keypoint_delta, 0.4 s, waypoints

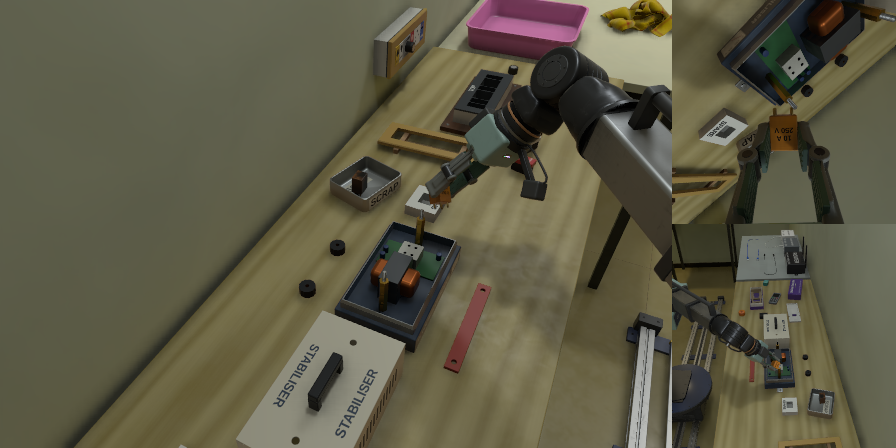R 153 494 634, -58 81 12, -75 -47 -47, 26. Camera 639, -2 67 75, 100 3 0

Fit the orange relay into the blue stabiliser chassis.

R485511440445446532490476545
